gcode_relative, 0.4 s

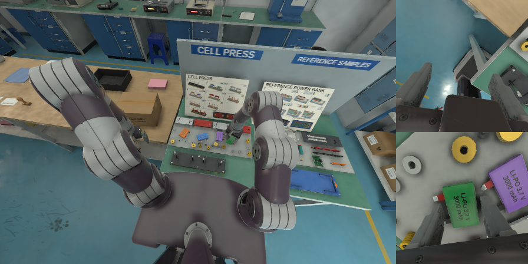R 479 -141 846, 0 0 -100, 39 92 0, 58. L 282 392 992, 1 1 -100, 42 -91 0, 94. Base. Camera 11 13 1638, 52 9 -85, 16 -99 0

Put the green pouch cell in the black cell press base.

T1 G91 G1 X-0.1 Y0.4 Z-3.7
